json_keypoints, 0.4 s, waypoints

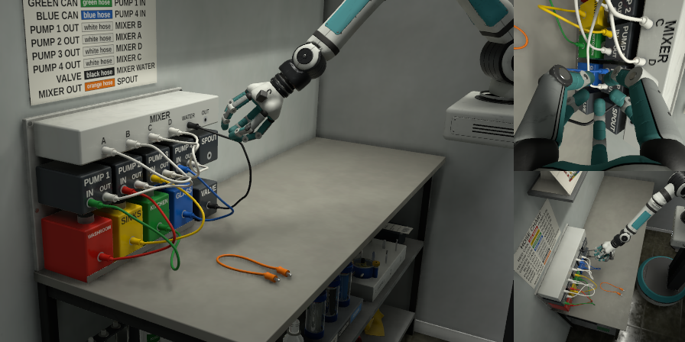R 632 421 308, 62 37 -69, 68 -70 24, 31, tips 0 -24 147, 22 -7 146, 13 19 146, -14 19 146, -22 -7 146. Base. Camera -110 1666 641, 45 -84 -29, -88 -48 3
{"arm": {"points": [557.4, 376.1, 390.6, 615.0, 438.9, 302.2, 649.7, 403.2, 314.4], "thumb": [0.0, -24.1, 146.6], "index": [22.0, -7.0, 146.1], "middle": [13.4, 18.8, 146.1], "ring": [-13.8, 19.3, 146.3], "little": [-21.9, -7.1, 146.3]}, "base": [0.0, 0.0, 0.000]}

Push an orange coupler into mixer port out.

{"arm": {"points": [522.9, 402.1, 340.7, 534.0, 466.0, 236.3, 580.5, 440.7, 239.2], "thumb": [0.0, -24.6, 146.9], "index": [23.1, -7.4, 146.6], "middle": [14.0, 19.8, 146.6], "ring": [-14.6, 20.1, 146.8], "little": [-23.0, -7.3, 146.8]}}
